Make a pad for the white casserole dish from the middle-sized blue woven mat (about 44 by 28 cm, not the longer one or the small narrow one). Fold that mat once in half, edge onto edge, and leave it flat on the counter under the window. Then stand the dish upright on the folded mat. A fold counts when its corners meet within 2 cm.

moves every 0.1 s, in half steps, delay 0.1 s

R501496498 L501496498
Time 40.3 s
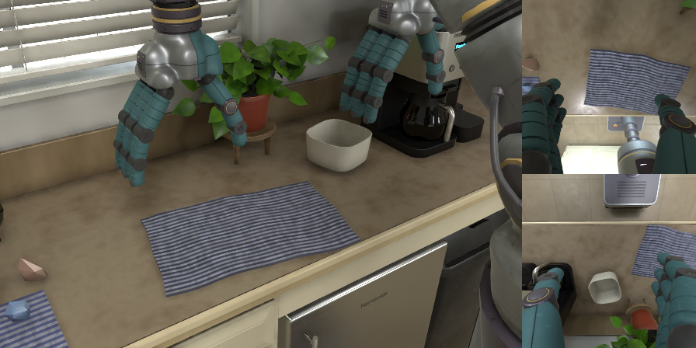C530 R574605522500600500417500445202t500381732i537616735m500616735r463616735e651455469 L464616481500600500584500554202t500620732i537383734m500383734r463383734e512463403

Li500497499r500497499
Li500483493r500483493
Li500472487r500472487
Li500463478r500463478
Li500474482r500474482
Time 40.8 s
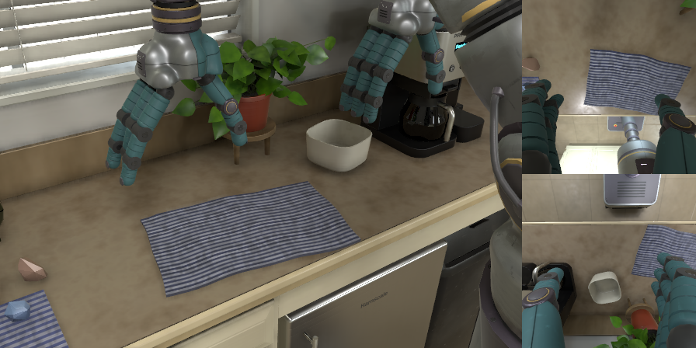C530 R574605522500600500417500445202t500381732i537616735m500616735r463616735e651455469 L464616481500600500584500554202t500620732i537361725m500383734r463361725e512463403

Li500481485r500481485
hold
hold
hold
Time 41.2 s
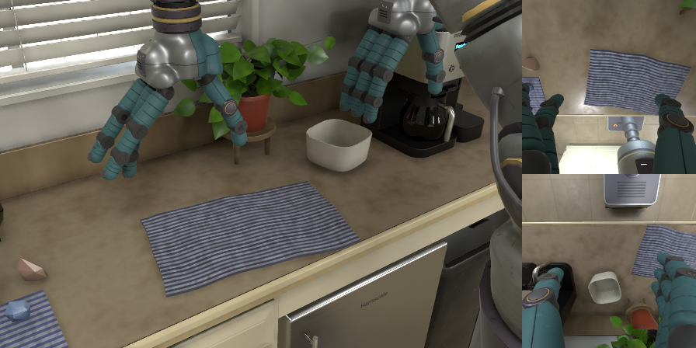C530 R574605522500600500417500445202t500381732i537616735m500616735r463616735e651455469 L464616481500600500584500554202t500620732i537337707m500383734r463337707e512463403

Ri500504499r500504499
Ri500517493r500517493
Ri500527487r500527487
Ri500531483r500531483
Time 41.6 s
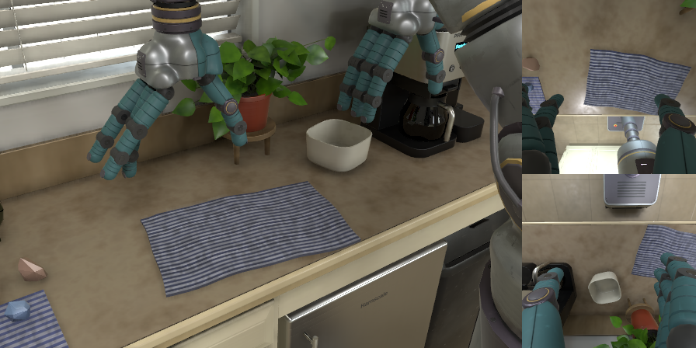C530 R574605522500600500417500445202t500381732i537627731m500616735r463627731e651455469 L464616481500600500584500554202t500619732i537336707m500383734r463336707e512463403

Ri500522486r500522486
Ri500520485r500520485
Ri500514489r500514489
hold
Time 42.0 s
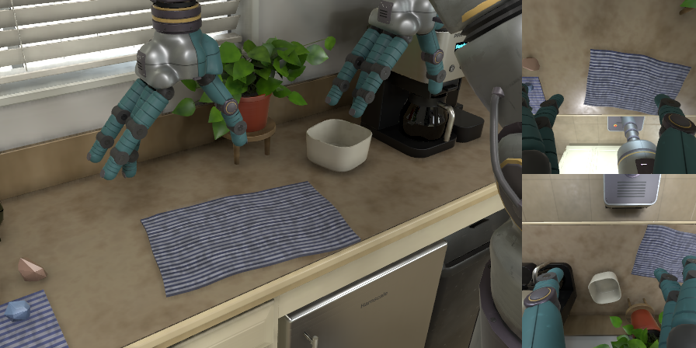C530 R574605522500600500417500445202t500380732i537659711m500616735r463659711e651455469 L464616481500600500584500554202t500619732i537336707m500383734r463336707e512463403

Rt500501500 Lm500501500
R492500491t500506500m500494500 L498500499t500494500m500506500
R479504481502502501500t500511500m500489500 L494502498502502501500t500488500m500512500
R462508468504502501500t500511500m500489500 L490504500t500489500m500512500
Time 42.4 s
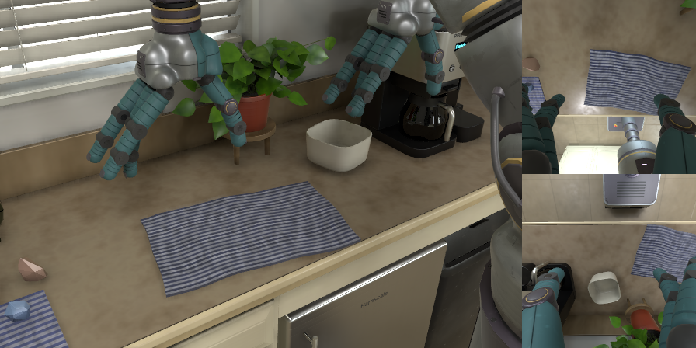C530 R573605521500600500417499445199t500384732i537663708m500612735r463663708e651455469 L464617481500600500584500554199t500616732i537336707m500388735r463336707e512463403

R451512459504502501500t500510499m500489499 L490504500502504501500t500491500m500511500
R440514453506502502500t500507499m500489499 L490504500503504500500t500493500m500511500
R435516449505504504500t500506500m500489500 L490504500504502501500t500494500m500511500
R431516446505504504500t500506500m500488500 L488504499503502502500t500494499m500511499
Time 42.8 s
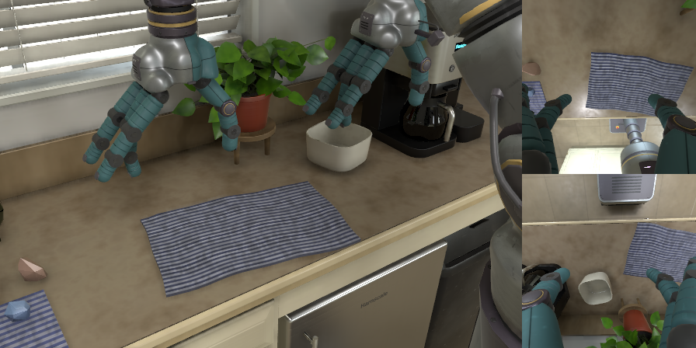C530 R562609513499600503415501447171t500397732i537663708m500596734r463663708e645454468 L461618482499600502586500552172t500604733i537336707m500404735r463336707e510464403

R432516444505504504500t500507500m500487500 L489506501503504502500t500493499m500511500
R432518444505502504500t500508500m500488500 L486508502503506502500t500492499m500512500
R431518446506502505500t500509500m500488500 L483510502503506502500t500491500m500513500
R431518446506502505500t500509500m500488500 L483510502504504501500t500491500m500512500
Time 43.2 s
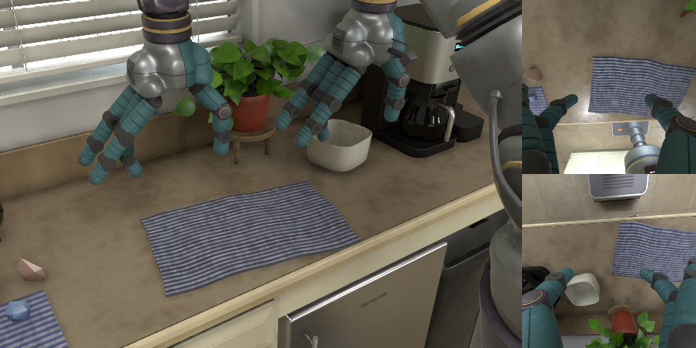C530 R548613502498600507413502450148t500405732i537663708m500581734r463663708e634455467 L458620482498600504587500549148t500595732i537336707m500418735r463336707e509466403

R431516446505502507500t500509500m500488500 L482510504504504501500t500491500m500512500
R431516446503502505500t500509500m500488500 L482510504505506504500t500491500m500512500
R431516446505504504500t500510500m500488500 L485512503505506504500t500490500m500512500
R432518447505504504500t500510500m500488500 L486514502503504502500t500490500m500512500
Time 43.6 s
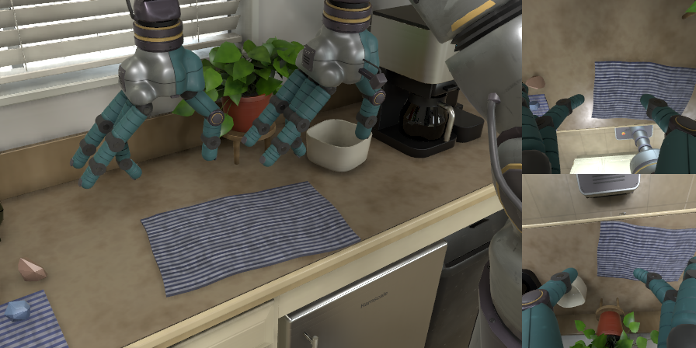C530 R531618489496599511412502453120t500416732i537663708m500564734r463663708e617457463 L454624483497600507589500545120t500584732i537336707m500435734r463336707e505468403

R431518446506502505500t500511500m500488500 L483516502503504502500t500489500m500512500
R434518445505502507500t500511500m500488500 L485518503503504502500t500489500m500512500
R434518445505502507500t500510500m500488500 L488520503503504502500t500490500m500512500
R434518448506502505500t500510500m500488500 L488518503504504501500t500490500m500512500
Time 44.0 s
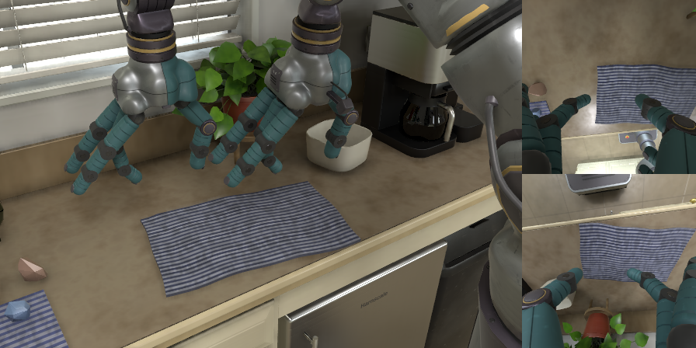C530 R518622480495599515410502456096t500427732i537663708m500552735r463663708e606459459 L450628484496600508590500543096t500573732i537336707m500448735r463336707e503470404

R432520447506502505500t500511500m500488500 L488516503504504501500t500488500m500512500
R432520447505502504500t500512500m500488500 L486518502503502502500t500488500m500512500
R432520447503502505500t500512500m500490500 L490518503503502502500t500488500m500511500
R434520448503502505500t500512500m500495500 L493518505503502502500t500488500m500505500
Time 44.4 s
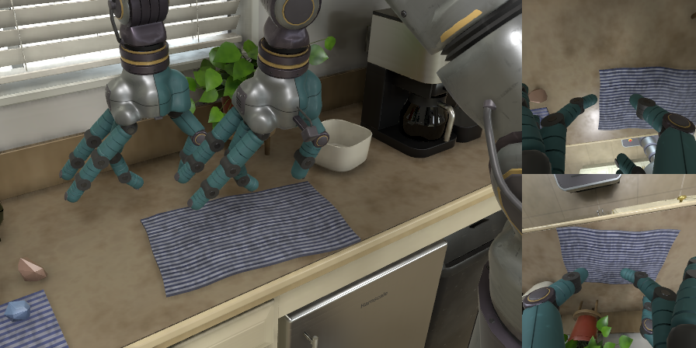C530 R503627469494598518409502458069t500440732i537663708m500537735r463663708e591462452 L447633485496599511592499540069t500560732i537336707m500463735r463336707e500474405

R435522447505502507500t500512500m500497500 L493516502t500488500m500504500
R432522447505502507500t500513499 L492518501502502501500t500488500
R432524447505502504500t500513499 L492518501502502501500t500488500
R434524448505502504500t500513500m500499500 L493518502503502502500t500487500
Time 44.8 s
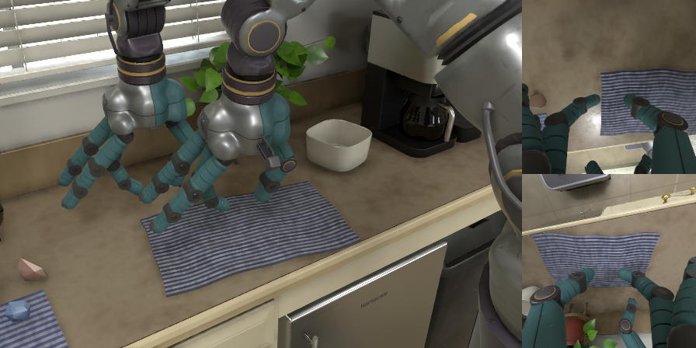C530 R489633458492597522408502460050t500454732i537663708m500533734r463663708e577468443 L444637485496599512592499539050t500546732i537336707m500468735r463336707e498477406

R435524449503502505500t500502500i500501499m500495499r500501499 L495516503503502502500t500497499i500501501m500505499r500501501
R435522449505502507500t500507498i500497502m500485496r500497502 L497512500502502501500t500492497i500507506m500515495r500507506
R437522448t500504500i500502498m500501500r500502498 L497508500502502501500t500496500i500499500m500499500r500499500
R440522450503500505500t500507498i500502498m500495498r500502498 L497508500t500494499i500502502m500504499r500502502
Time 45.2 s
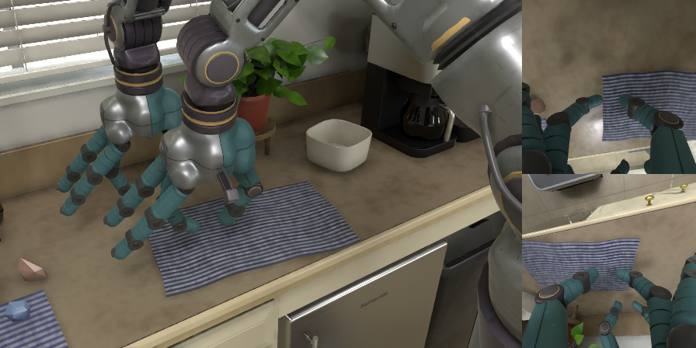C530 R474638448492597525407502463032t500463731i537658712m500524732r463658712e564476434 L443641486495599513593499537031t500536731i537339710m500477732r463339710e496479407

R443522456503502505500t500501501i500506494m500508502r500506494 L496508499t500499502i500496497m500491503r500496497
R451518462503502505500t500500501i500506494r500506494 L499508502t500500501
R461512469503500505500 L497506500502502501500t500501501
R476506482i500504496r500504496 L500504500
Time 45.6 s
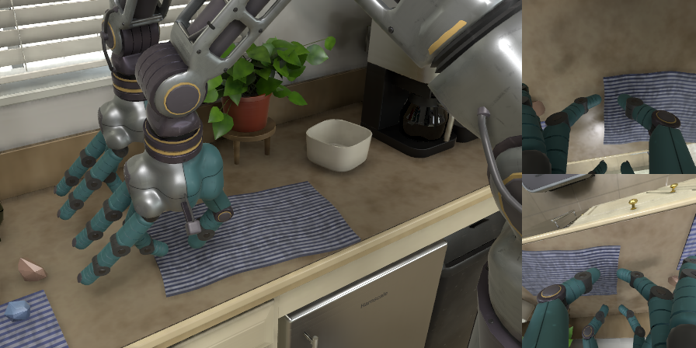C530 R462643439492596527406502465036t500465732i537658712m500530734r463658712e555485425 L441644486495599514593499537036t500534732i537336707m500469735r463336707e495481408

R492500491 Lm500499500
hold
Ri500504496r500504496
Ri500504496r500504496
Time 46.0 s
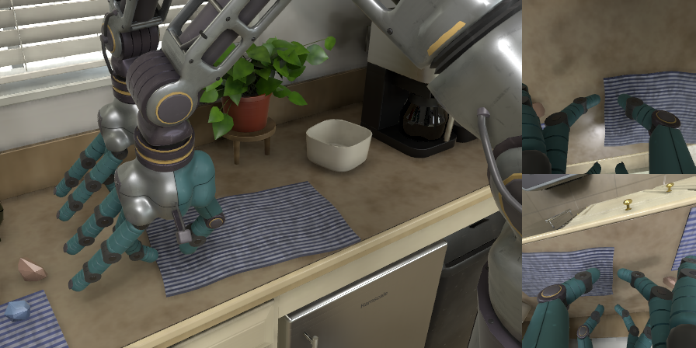C530 R460644437490595528407501464038t500465732i537656714m500531734r463656714e552487422 L441644487495599514593500536038t500534732i537335706m500468735r463335706e494482408

Ri500504497r500504497
L501494498
R504492501 L504492498
Ri500506494r500506494
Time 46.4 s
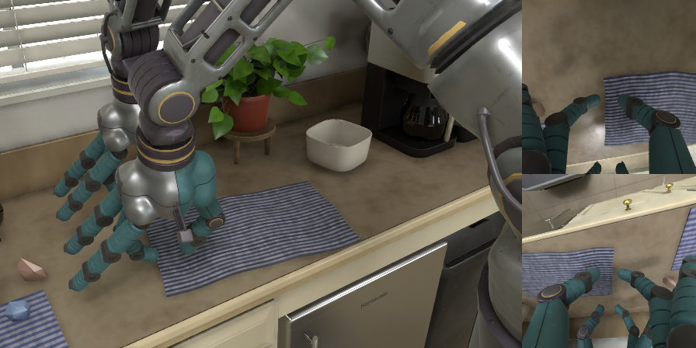C530 R460644437490596528407500464038t500465732i537657713m500531734r463657713e553486423 L441644486495599514593500536038t500534732i537336706m500468735r463335706e494482408

Ri500506494r500506494
Ri500506494r500506494
Ri500507494r500507494
R501500498 L503498500
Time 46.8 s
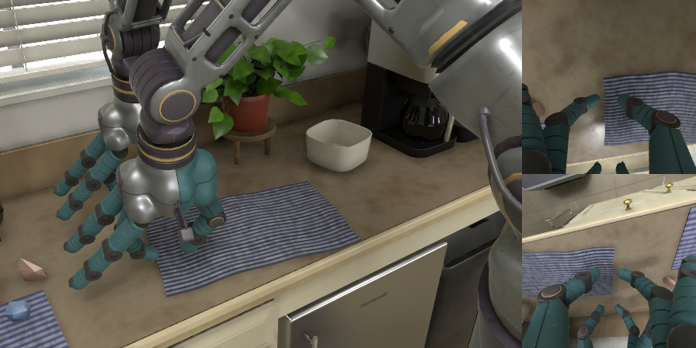C530 R460644437490596528407500464038t500465732i537657713m500531734r463657713e553486423 L441644486495599514593500536038t500534732i537335706m500468735r463335706e494481407

R501516498i500506494r500506494 L499512504
R502536501i500503497r500503497 L494532511
R499554504500498500500i500503497r500503497 L490550515499498502500
R496560505i500506494r500506494 L489554517
